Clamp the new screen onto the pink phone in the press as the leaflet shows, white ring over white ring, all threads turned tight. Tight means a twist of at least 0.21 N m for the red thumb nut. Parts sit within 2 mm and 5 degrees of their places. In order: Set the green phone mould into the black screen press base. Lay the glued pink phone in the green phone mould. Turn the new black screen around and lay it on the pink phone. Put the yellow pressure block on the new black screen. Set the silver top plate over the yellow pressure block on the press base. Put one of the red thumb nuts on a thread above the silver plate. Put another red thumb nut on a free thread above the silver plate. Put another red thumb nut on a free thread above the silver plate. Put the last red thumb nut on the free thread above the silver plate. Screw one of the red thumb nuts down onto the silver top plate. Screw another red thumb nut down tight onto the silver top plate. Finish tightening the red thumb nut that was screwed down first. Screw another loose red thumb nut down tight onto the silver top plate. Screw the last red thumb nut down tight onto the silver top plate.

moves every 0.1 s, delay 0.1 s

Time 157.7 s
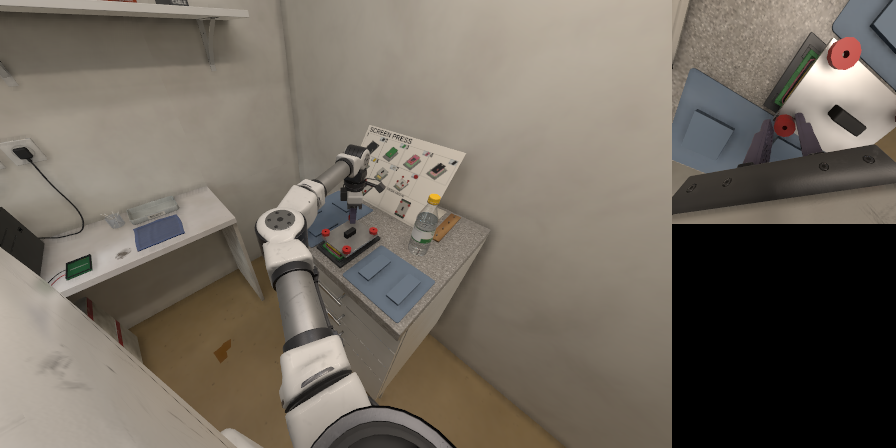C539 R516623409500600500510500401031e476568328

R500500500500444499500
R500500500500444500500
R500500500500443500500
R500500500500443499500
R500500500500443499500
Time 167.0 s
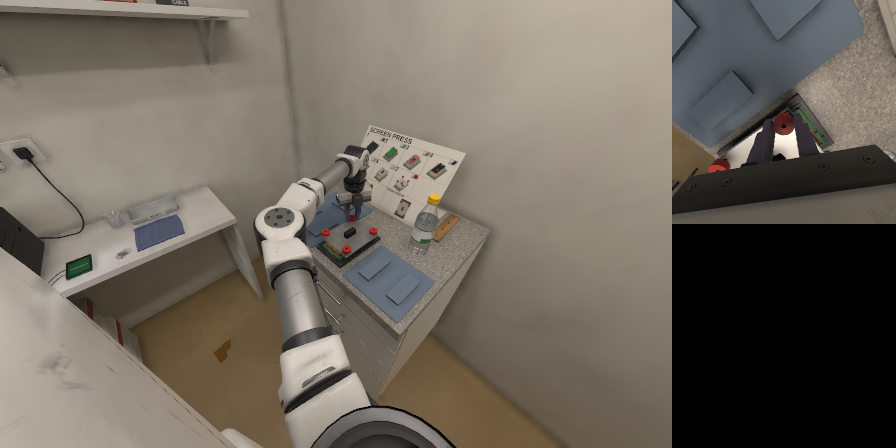C539 R515623409500600499598500521026e476566328

R501500502500554500500
R501500502500554500500
R501500502501554500500
R501500502501554500500
R501500502501554500500
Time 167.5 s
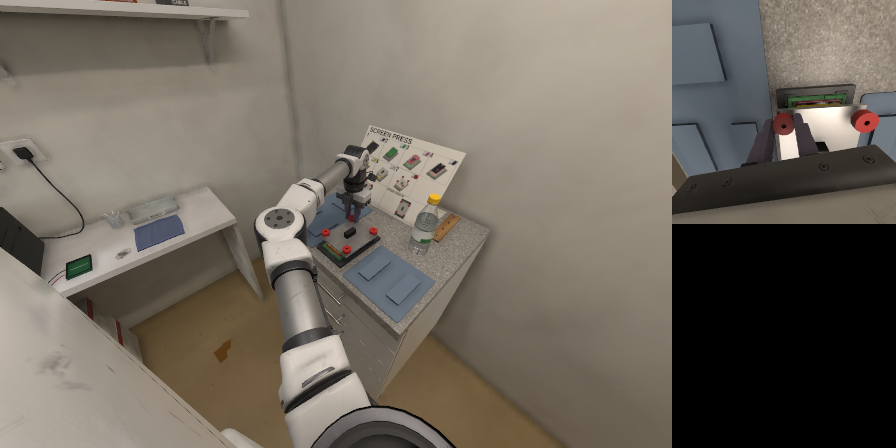C539 R515623409500600499571500430026e476567328

R502500502501553500500
R502500501501553500500
R502500501500554500500
R501500501500554500500
R501500501500554500500
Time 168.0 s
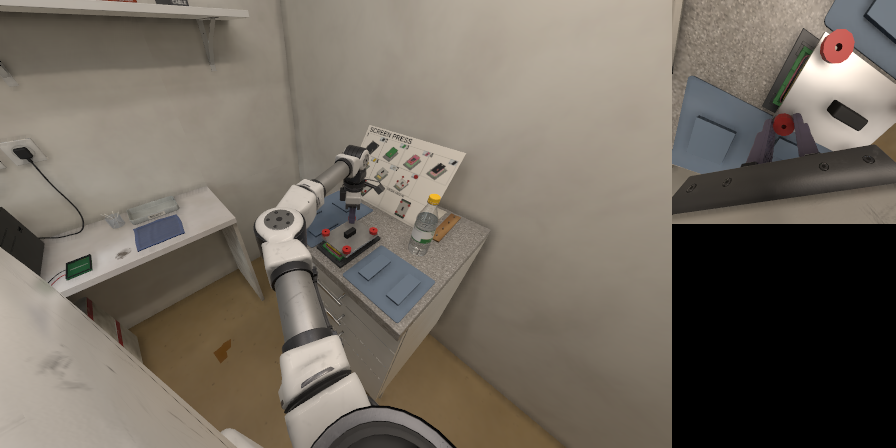C539 R515623409500600500482500402026e476568328

R501500501500550500500
R501500501501532500500
R501500501501513500500
hold
hold
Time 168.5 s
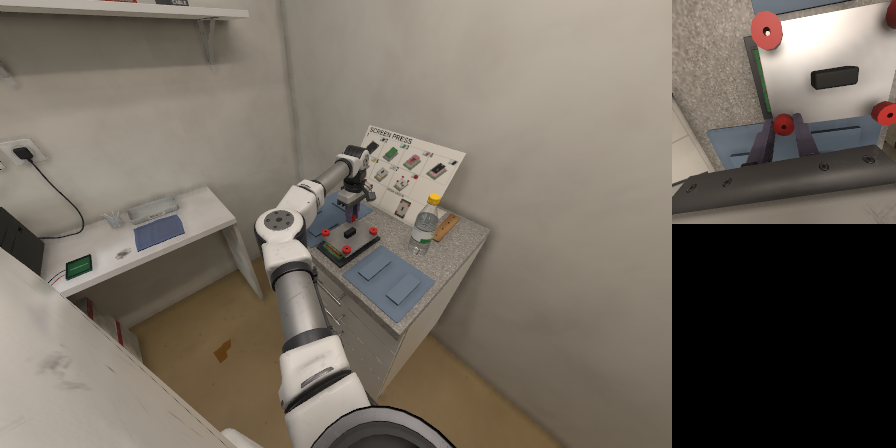C539 R515623409500600500431500427026e476568328

R501500501500515500500
R501500501500527500500
R501500501500522500500
hold
hold
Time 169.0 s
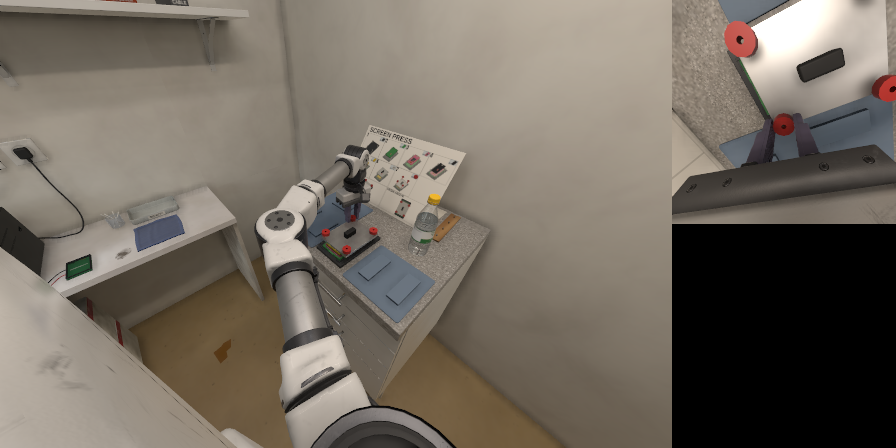C539 R515623409500600499415500447026e476568328

hold
R501500500501515500500
R501500500501527500500
R501500500500522500500
hold
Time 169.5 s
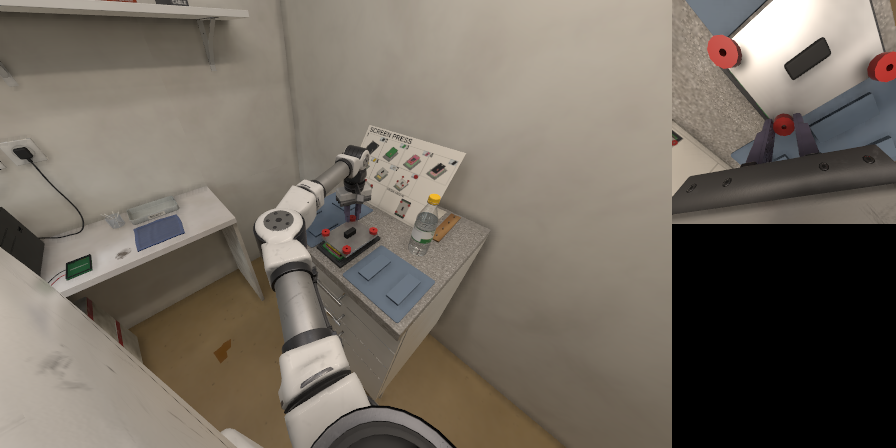C539 R515623409500600500405500468027e476568328

hold
hold
R501500501500516500500
R501500501500528500500
R501500500500521500500
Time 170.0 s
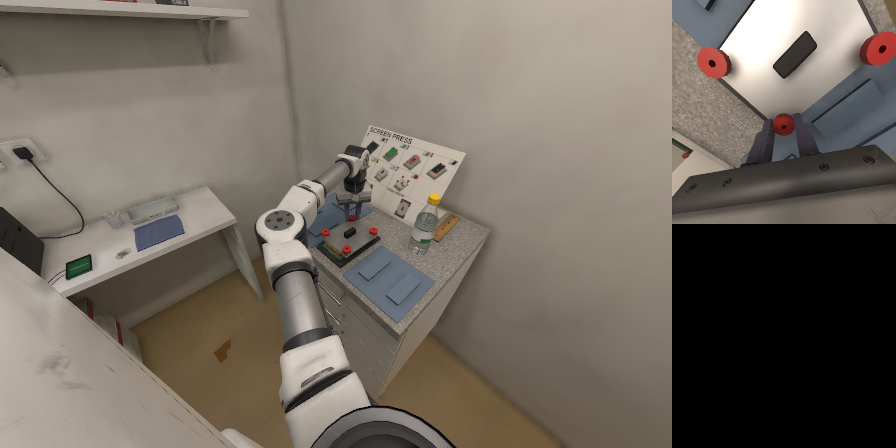C539 R515623409500600500401500485027e476568328

R501500500500508500500
hold
hold
R501500500500501500510
R501500500500500500509
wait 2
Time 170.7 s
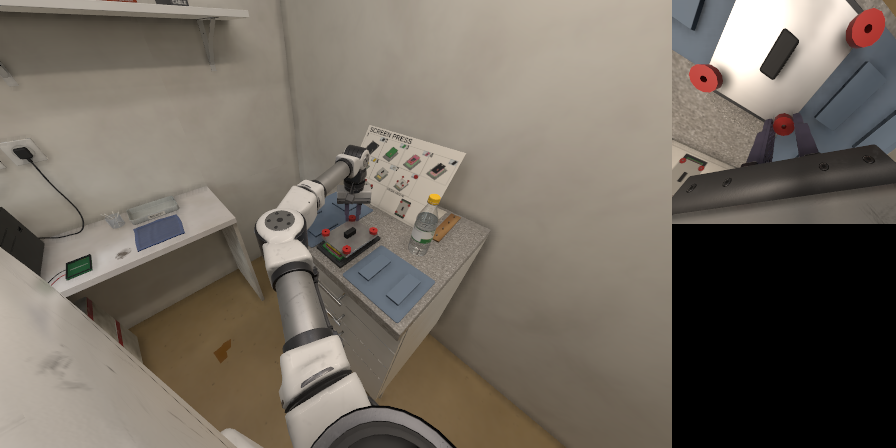C539 R515623409500600500400500498026e476568328

hold
hold
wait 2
R500495500
R500489500
R500487500501495500500
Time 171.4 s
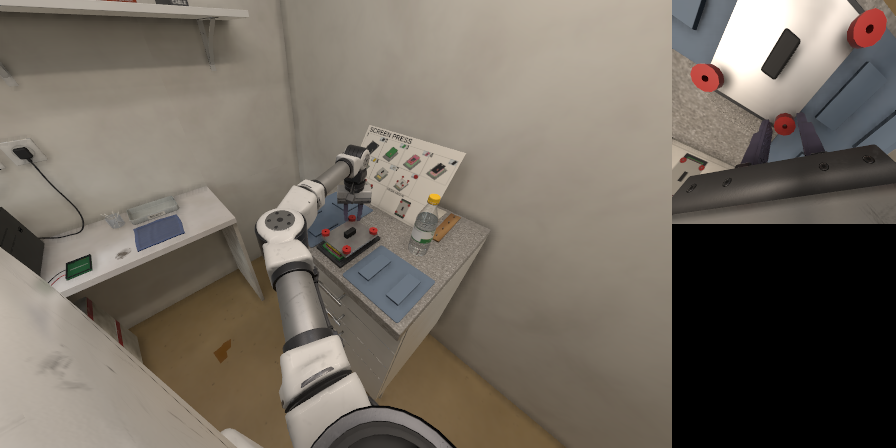C539 R516623409500600500400500498035e476568328

R500487499500487500500
R499482497500474500500
R499477494500462499500
R498477487500454499500
R496482479500451500500e481491490
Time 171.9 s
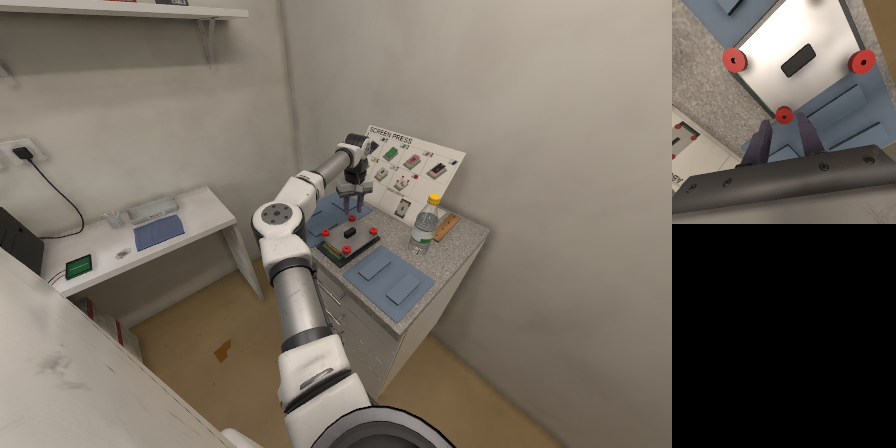C539 R515613408500600500407500463035e475563327

R496491473500450500500e475495487
R495500471500449499500
R495506470500448499500
R495509470499448499500
R495512470499449499500
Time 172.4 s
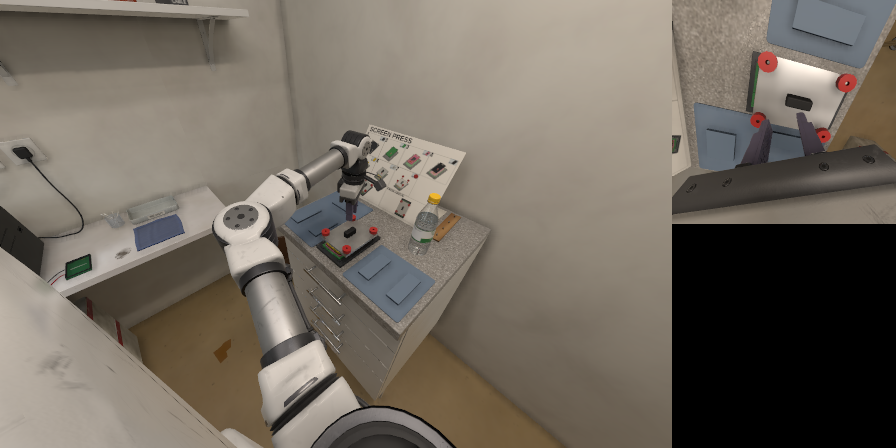C539 R513609394500600501473501404035e462560320

R495513471500449500500
R495512471500449500500
R495511471500449499500
R495509471499451499500
R496507474499455499500
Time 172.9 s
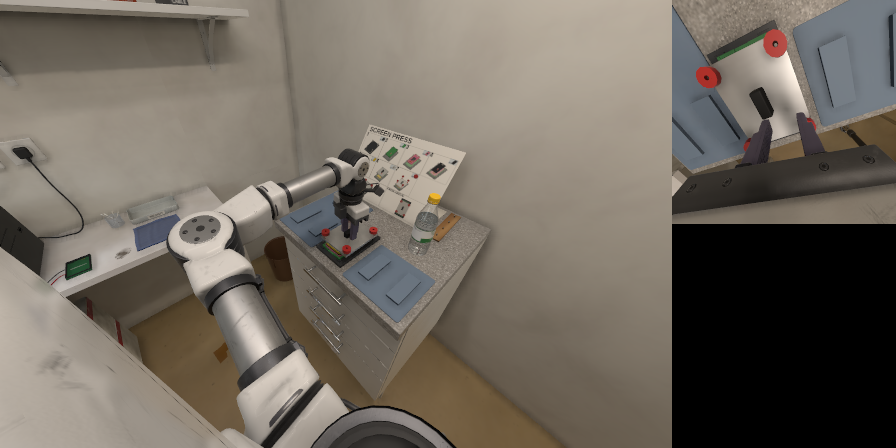C539 R511615379500600501562501421035e451558311

R497504481500467500500
R498502488500480500500
R499500494500490500500
R500500498
R501500499500499500500
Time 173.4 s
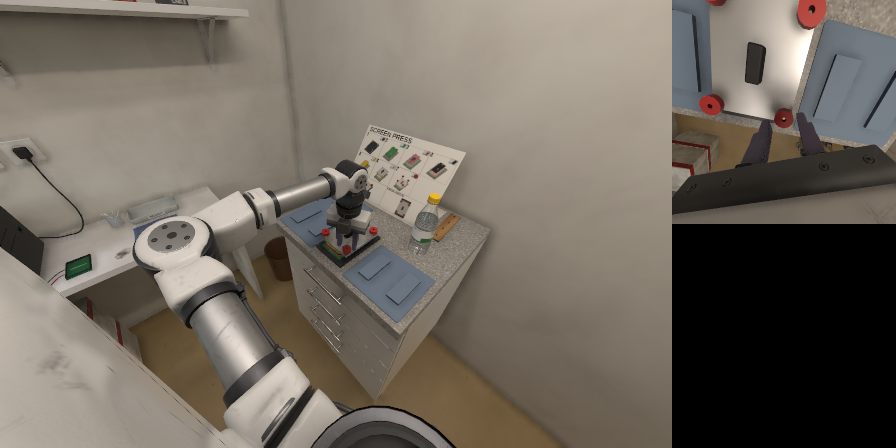C539 R509617370500600500593500463035e446556305

hold
R500500500
hold
hold
R500505500
R499510501
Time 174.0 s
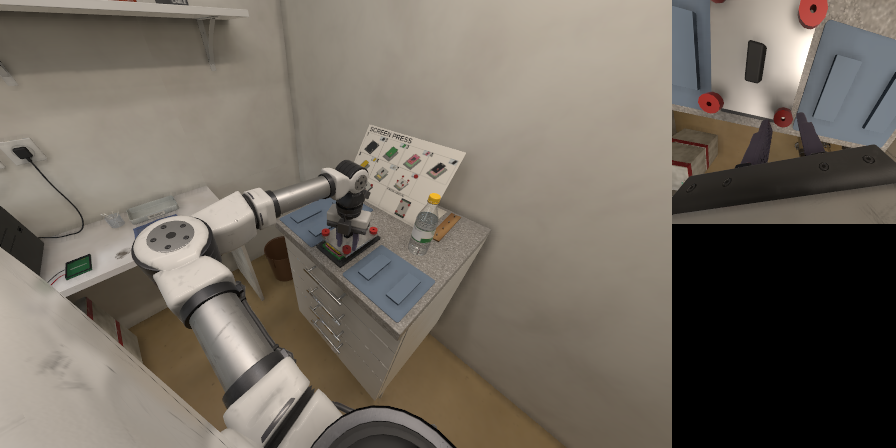C539 R509617369500600500593501464035e446556305

R499513501
R499512501
R500508500
hold
R500500500
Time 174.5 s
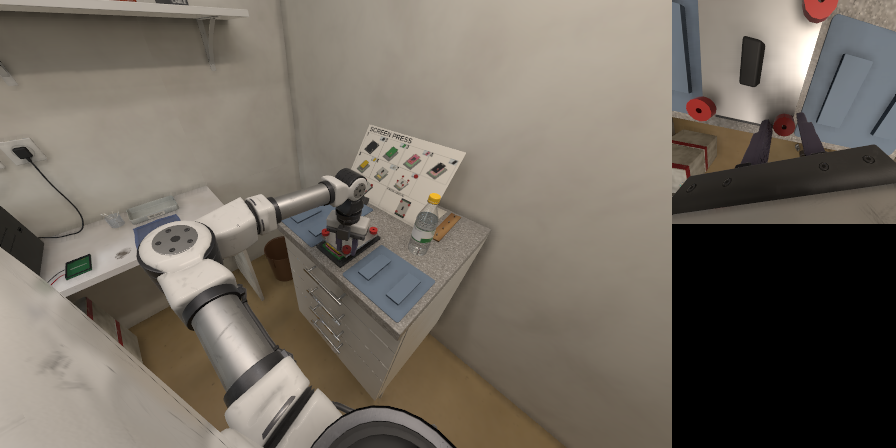C539 R509623370500600500593501464035e445558306

R499499500500499500481
hold
R500500500
hold
R500500500500500500500
hold
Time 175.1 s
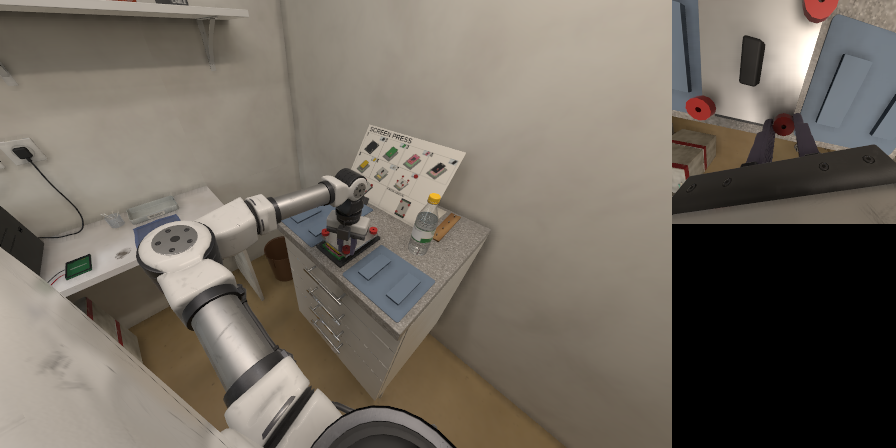C539 R509623370500600500594500465026e445558306

hold
hold
R499500501500521500500
R499500501500542500500
R500500500500551500500e499512502
R500500500500552500500
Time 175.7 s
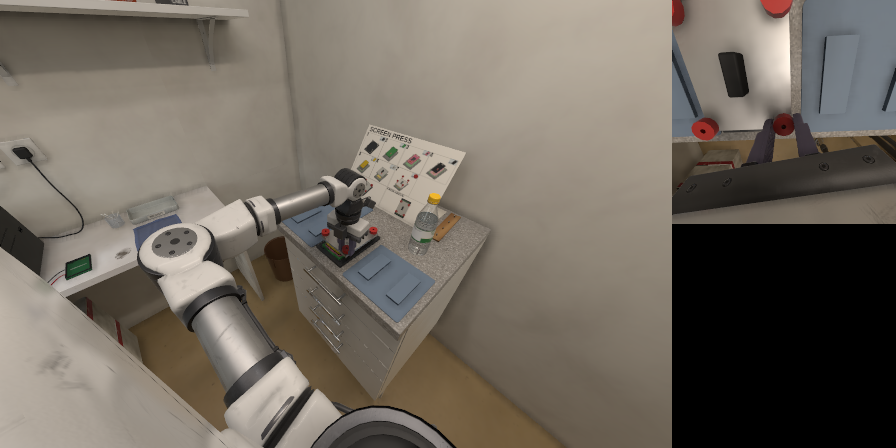C539 R509623370500600500573500432026e445559306

R500500500500552501500
R500500500500552501500
R500500500500552501500
R500500500500552501500
R500500499500552501500
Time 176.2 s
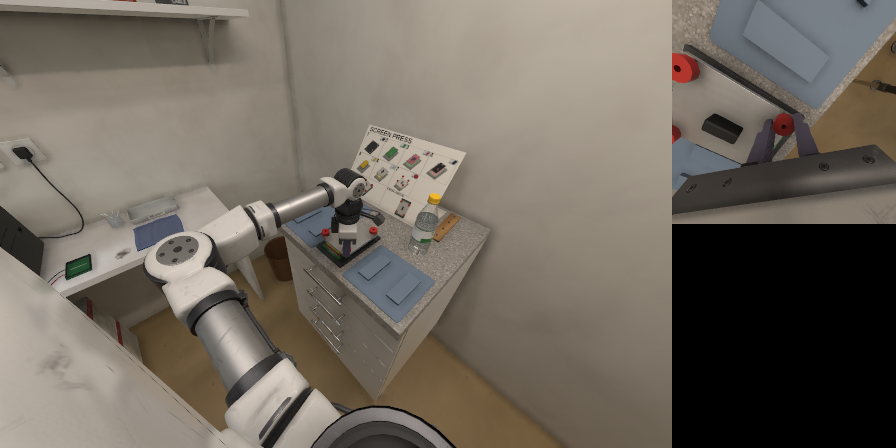C539 R509623370500600500488500401026e445564306

R500500499500552501500
R500500499500552501500
R500500499500552501500
R500500499499552501500
R500500499499549500500
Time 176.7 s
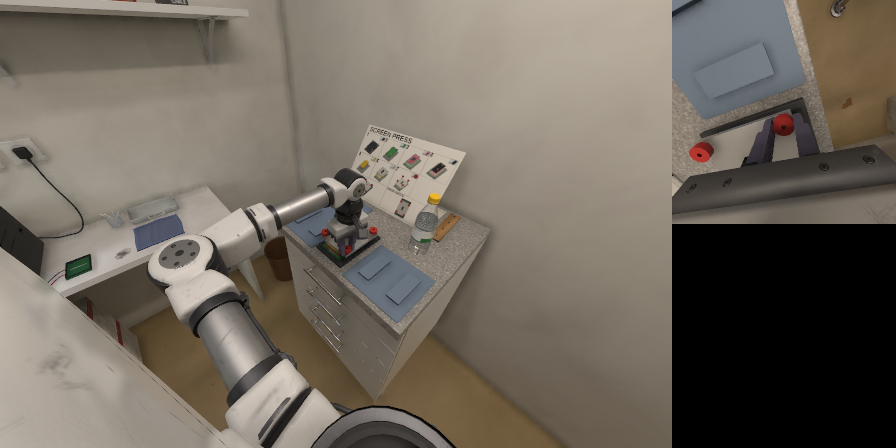C539 R509623370500600501413500451026e444566306

R499500499500532500500
R499500499500513500500
hold
hold
R499500500500515501500
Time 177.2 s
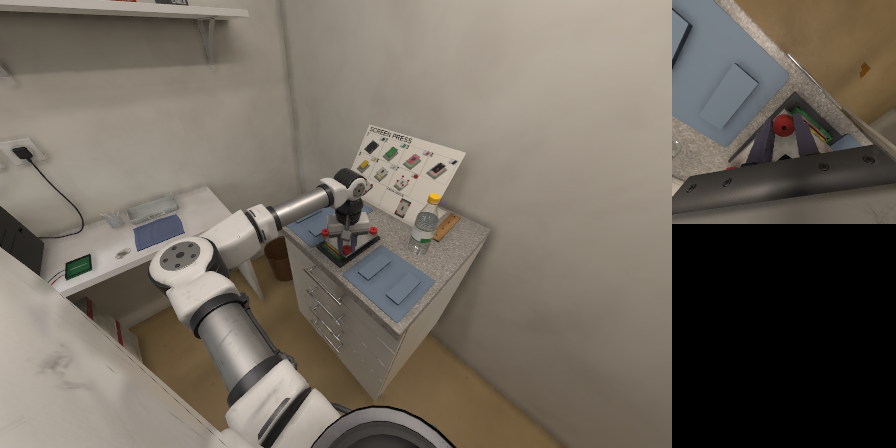C539 R509623370500600500401500487026e444567307

R499500500500527501500
R499500500500521500500
hold
hold
hold
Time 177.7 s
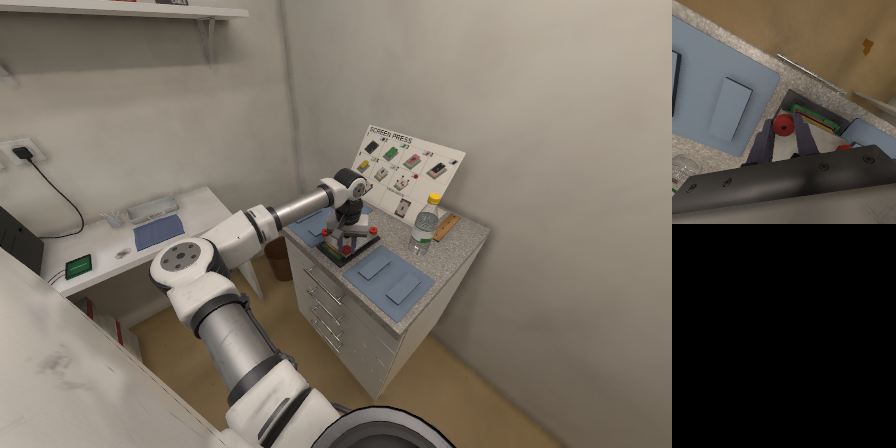C539 R509623370500600500401500512026e444568307

R499500499500501501510
R499500499500501501509
hold
hold
R500500500500500500500
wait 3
